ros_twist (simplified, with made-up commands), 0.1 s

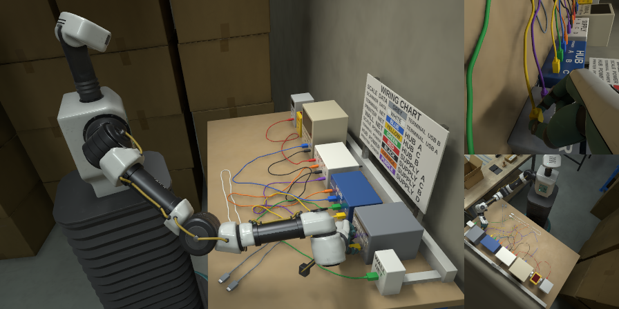R 606 -475 885, 71 -14 -69, 21 98 2, 3, tips 17 35 124, 16 60 126, 7 45 62, -10 43 56, -22 42 51. Base. Camera 116 -989 1658, 24 81 -53, 93 -34 -10

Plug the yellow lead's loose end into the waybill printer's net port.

twist: {linear: {x: 0.015, y: -0.006, z: 0.001}, angular: {x: 0.00, y: 0.00, z: 0.00}}
gripper: {position: 0.000}
thumb: {thumb_x: 0.000, thumb_y: 0.000, thumb_z: 0.000}
index: {index_x: 0.000, index_y: 0.000, index_z: 0.000}
middle: {middle_x: 0.000, middle_y: 0.000, middle_z: 0.000}
ring: {ring_x: 0.000, ring_y: 0.000, ring_z: 0.000}
little: {little_x: 0.000, little_y: 0.000, little_z: 0.000}
cmd_vel: {linear: {x: 0.000, y: 0.000}, angular: {z: 0.00}}
